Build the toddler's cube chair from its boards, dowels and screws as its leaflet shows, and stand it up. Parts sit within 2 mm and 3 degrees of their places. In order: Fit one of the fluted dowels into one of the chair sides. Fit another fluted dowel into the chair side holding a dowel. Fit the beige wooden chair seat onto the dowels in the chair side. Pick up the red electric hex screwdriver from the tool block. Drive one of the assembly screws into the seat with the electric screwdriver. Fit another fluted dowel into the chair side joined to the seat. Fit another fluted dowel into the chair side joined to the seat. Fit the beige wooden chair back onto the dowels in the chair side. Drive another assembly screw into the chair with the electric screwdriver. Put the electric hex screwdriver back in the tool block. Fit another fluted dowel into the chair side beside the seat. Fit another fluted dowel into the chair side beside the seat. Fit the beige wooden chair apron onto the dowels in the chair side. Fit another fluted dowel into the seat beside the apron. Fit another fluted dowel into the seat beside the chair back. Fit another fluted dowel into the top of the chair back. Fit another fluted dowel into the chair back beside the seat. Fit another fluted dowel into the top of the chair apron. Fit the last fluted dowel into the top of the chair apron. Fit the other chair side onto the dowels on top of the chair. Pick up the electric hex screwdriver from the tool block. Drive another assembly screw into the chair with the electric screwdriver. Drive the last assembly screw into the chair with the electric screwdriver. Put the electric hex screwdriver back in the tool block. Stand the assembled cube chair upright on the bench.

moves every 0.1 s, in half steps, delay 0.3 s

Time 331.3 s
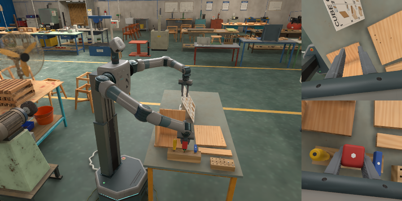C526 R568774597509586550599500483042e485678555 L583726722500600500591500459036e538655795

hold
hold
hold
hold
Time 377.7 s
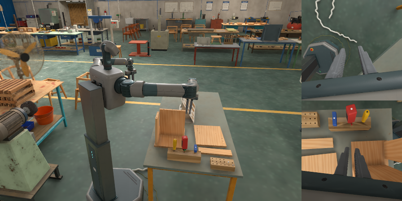C526 R577727630487594468407500537016e563648577 L446725798500600500578500563036e357656793

hold
hold
hold
hold
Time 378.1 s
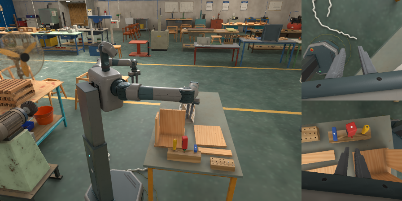C526 R575727617485594469409500542016e556648559 L454726792500600500581500559036e369656790

hold
hold
hold
R499500502500498500540
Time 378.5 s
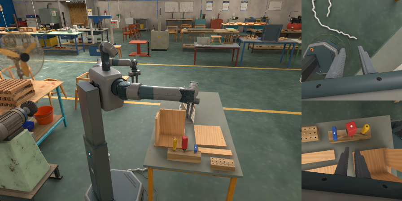C526 R575727617485594469409500542016e556648559 L454726792500600500581500559036e368656790

R503502499500492500540
R510504494500484500540 L497496496
R522512493502468501537
R535518493504452502500
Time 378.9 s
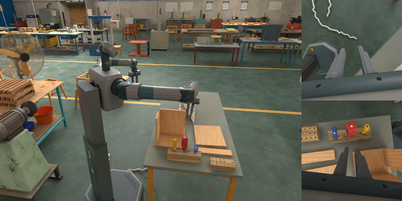C526 R575727617486594468409500541034e556648559 L454726792500600500581500559036e369656790

R547526493504436502500
R555530495504426502500
R557532494504422500500
R557532494504420500500
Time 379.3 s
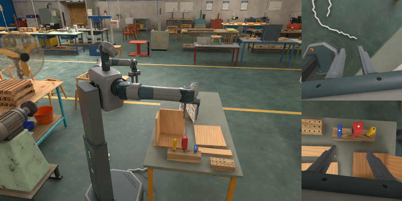C526 R579729616491594467403499522086e557648559 L454726792500600500581500559036e368656790

R557532494504420500500e498508490
R556532495504420502500e498506490
R558532496504420502500e496504487
R558532496505420503500
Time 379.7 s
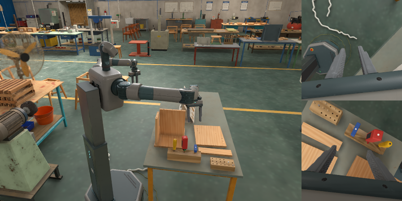C526 R589735615505595469403498476086e556650559 L454726792500600500581500559036e368656790

R557532498506420501500
R556532497506420501500
R555532499504418500500
R555536499504420500500
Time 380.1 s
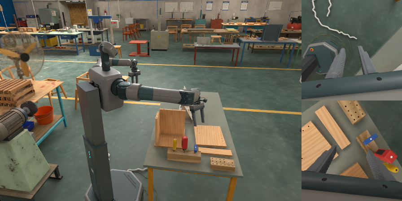C526 R600741615517596476424497435086e556651556 L454726792500600500581500559036e368656790

R555556499504428502500
R553580498504440502500
R549604496503462499500
R541620494e510554546
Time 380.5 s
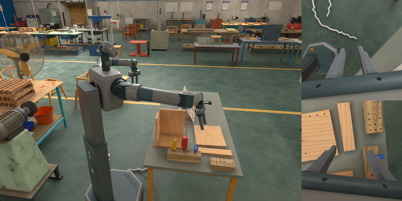C526 R609748615524596489463499407086e554654552 L454726792500600500581500559036e368656790

R535628493501494498500
R532630494
R532630494
R531630493
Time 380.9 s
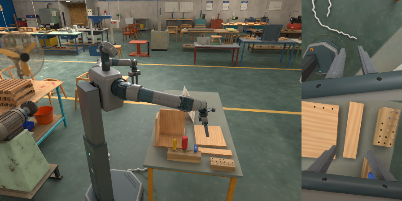C526 R618766614525597495484499401086e555661554 L454726792500600500581500559036e368656790

R528624494
R522614496
R513588498
R503560499
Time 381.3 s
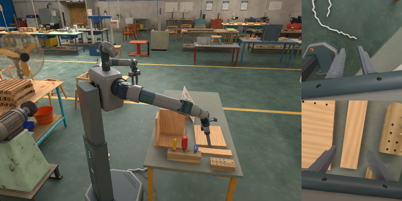C526 R624788613525597496485499401086e555674565 L454726792500600500581500559036e368656790

R498532499
hold
hold
hold
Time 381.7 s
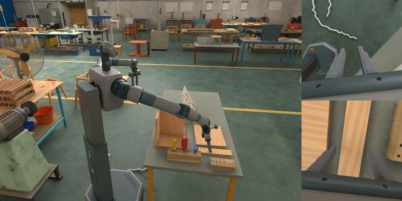C526 R626803613525597496485500401086e554686574 L454726792500600500581500559036e368656790

hold
hold
hold
R496496498
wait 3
R497504496
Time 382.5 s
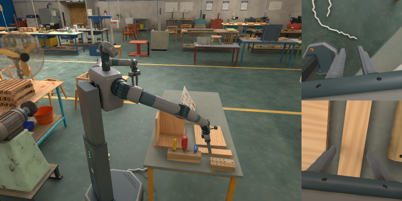C526 R626804613525597496484500401086e553688575 L454726792500600500581500559036e368656790

R497512496
R497522496
R496526498
R496526498
R498520499
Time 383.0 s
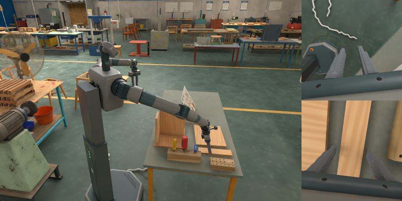C526 R626805613525597496484500401086e553688576 L454726792500600500581500559036e368656790

R496512498
hold
hold
R498498499
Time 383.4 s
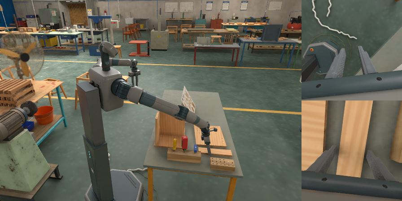C526 R626809612525597496484500401086e552692578 L454726792500600500581500559036e368656790

hold
hold
R498498499500500500460
R498496499500500500460
R498496499500500500460
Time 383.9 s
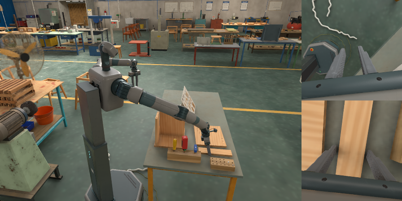C526 R626810612525597496484500401086e551693579 L454726792500600500581500559036e368656790

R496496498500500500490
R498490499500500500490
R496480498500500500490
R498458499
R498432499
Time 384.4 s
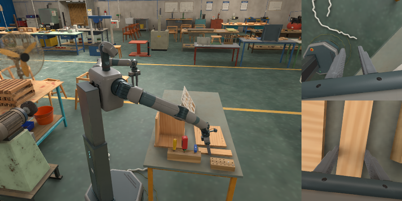C526 R626810612525597496484500401070e551693579 L454726792500600500581500559036e368656790

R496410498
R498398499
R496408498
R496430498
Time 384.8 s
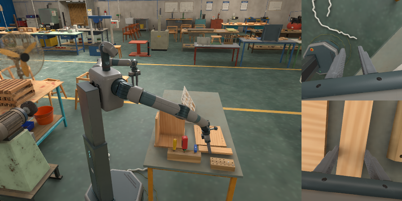C526 R626803612525597496484500401070e553688576 L454726792500600500581500559036e368656790

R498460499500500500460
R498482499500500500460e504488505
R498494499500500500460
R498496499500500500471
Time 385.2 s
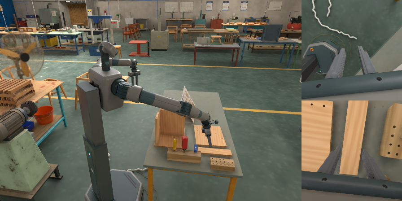C526 R626789612526597496484500401060e555678568 L454726792500600500581500559036e368656790

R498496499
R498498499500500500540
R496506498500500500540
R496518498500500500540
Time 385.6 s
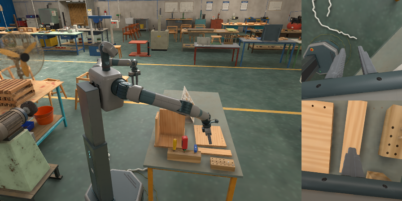C526 R626788612526597496484500401000e555676567 L454726792500600500581500559036e368656790

R496532498500500500540
R495544497500500500540
R495550497500500500516
R494552499
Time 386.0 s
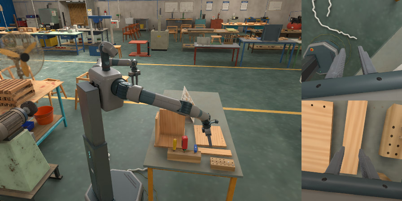C526 R626790612526597496484500401055e555676568 L454726792500600500581500559036e368656790

R494550499
R496542498
R496530500
hold
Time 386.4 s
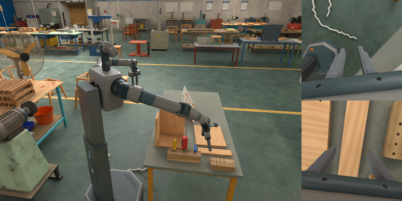C526 R626798612525597496484500401086e554682571 L454726792500600500581500559036e368656790

hold
hold
hold
hold
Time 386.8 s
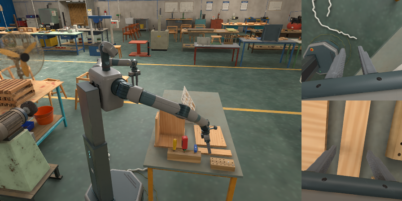C526 R625804612525597496484500401086e553686574 L454726792500600500581500559036e368656790

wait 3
R500504500
R500512500503498499500
R497522501
R498526499
R496526498500500500500
R499522497
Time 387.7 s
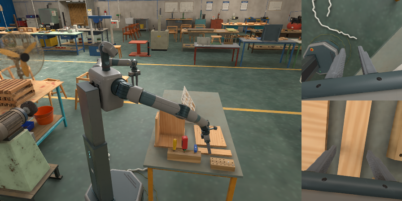C526 R625805612526597496485500401086e553687575 L454726792500600500581500559036e368656790

hold
hold
hold
hold
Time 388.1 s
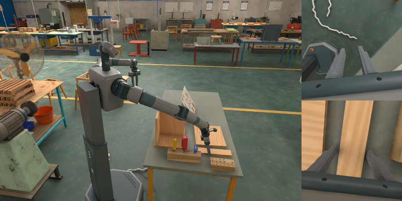C526 R625810612526597497485501401086e552691577 L454726792500600500581500559036e368656790

R498498499500500500460
R498498499500500500460
R498498499500500500460
R496498498500500500490
R496492498500500500490
R496480498500500500490
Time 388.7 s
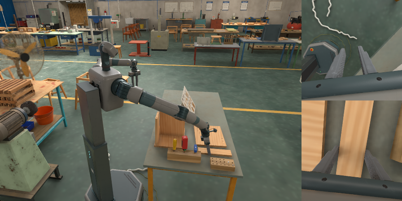C526 R625810612526597497485501401069e552692578 L454726792500600500581500559036e368656790

R498458499
R498430499501500498500
R498410499
R496400498
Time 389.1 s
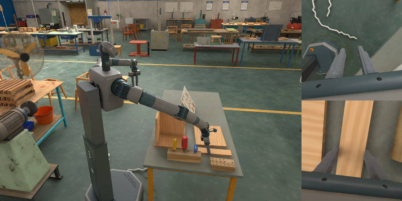C526 R625810612525597496485500401070e552691577 L454726792500600500581500559036e368656790

R498410499
R498430499
R498454499
hold
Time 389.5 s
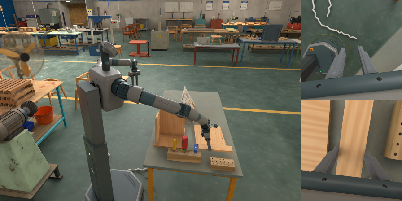C526 R625797612526597497485501401070e554682570 L454726792500600500581500559036e368656790

hold
hold
R498486499
R498472499
